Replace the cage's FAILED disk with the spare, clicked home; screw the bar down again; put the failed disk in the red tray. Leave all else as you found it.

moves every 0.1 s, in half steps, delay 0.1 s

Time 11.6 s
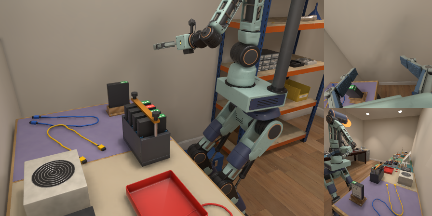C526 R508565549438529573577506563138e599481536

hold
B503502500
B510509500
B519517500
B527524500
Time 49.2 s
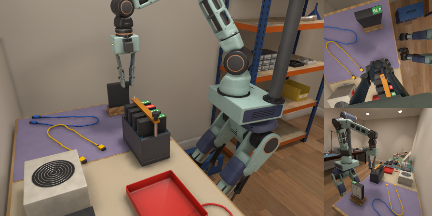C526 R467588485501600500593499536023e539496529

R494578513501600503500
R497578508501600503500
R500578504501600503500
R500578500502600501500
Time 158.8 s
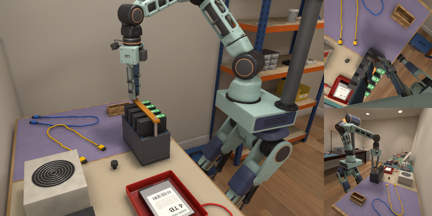C526 R476590467500600500528500596034e540502524

hold
hold
R500502500500500500466
hold
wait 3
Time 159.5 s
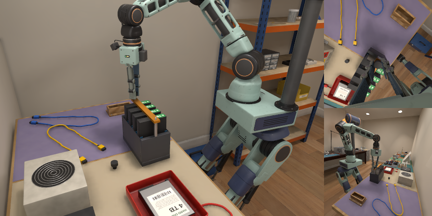C526 R476590467500600500527500596024e540502524

hold
R500498500500526500500
R500498500500572500500
R500498500501606503500
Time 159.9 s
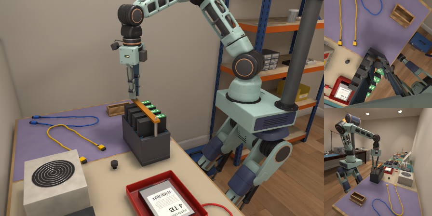C526 R476590467500600500535500594023e540502523

R500498500501616503500
R500498500501614503500e517480466
R500498500502612501500
R500498500502614501500
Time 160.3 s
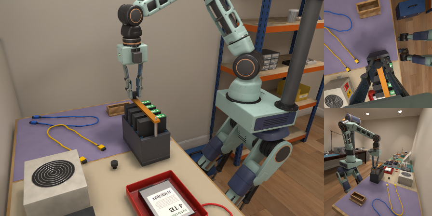C526 R476591467501600500593500538023e544497516

R500498500502616504500
R500498500503616502500
R499498502503614502500
R499498502502614504500e512490477
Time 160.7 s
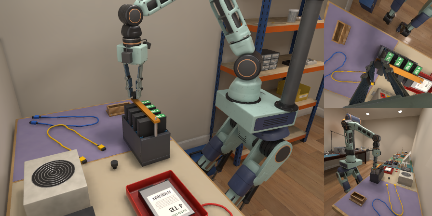C526 R476591467501600500583499444023e548493506

R499498502502614504500
R499498502502614504500
R499500502503616502500
R499500502503614502500
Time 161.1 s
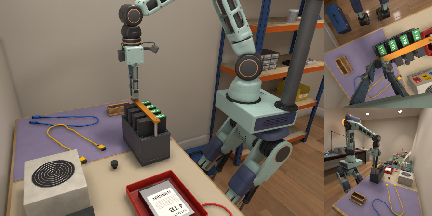C526 R476591467501600499521499402023e550491503

R499500502503614502500
R499500502503614502500
R499500502503614502500e505496484
R499500502503614502500
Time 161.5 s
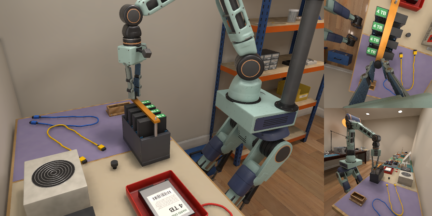C526 R476591467500600499439499421023e552490498

R499500502502614501500
R499500502502616501500
R499500502502614501500
R499500502502614501500
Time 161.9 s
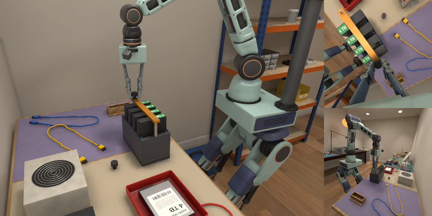C526 R476591467500600499400500497023e553489494

R499500502502614501500
R499500502502590501500e503500492
R499500502502540501500
R501500503502510501500
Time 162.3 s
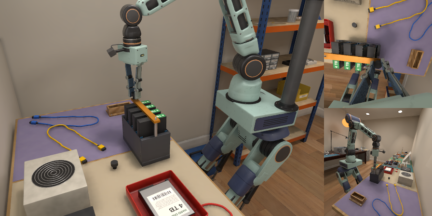C526 R476591467500600499428501569023e553489492

hold
hold
R499500502502500501511
hold
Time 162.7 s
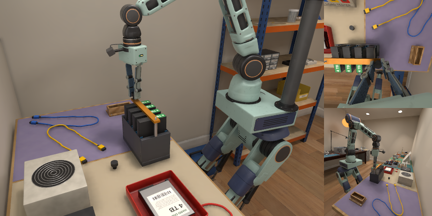C526 R476591467500600499431501572023e554489492

hold
hold
R501500498500472500500
R500500500501426498500
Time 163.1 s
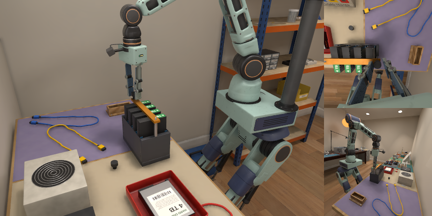C526 R476591467500600500429500570034e554489492

R502500501501396498500
R501500498500386500500
R500500500498386499500
R500500500499384497500e492502521
